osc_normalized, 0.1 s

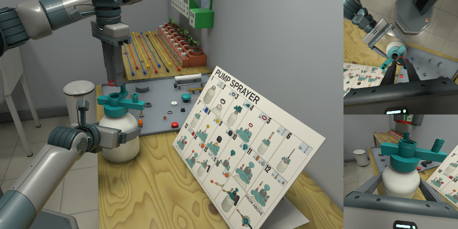R 456 189 93, 1 91 -42, 100 -1 0, 117. L 449 212 248, -1 1 -100, -84 55 1, 33. Base. Camera 836 -485 593, -25 82 -51, 96 29 0

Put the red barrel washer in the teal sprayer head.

[0.000, 0.000, 0.000, 0.000, 0.000, 0.000, -0.68, 0.006, -0.014, -0.018, 0.000, 0.000, -0.008, 0.55, 0.000, 0.000, 0.000]
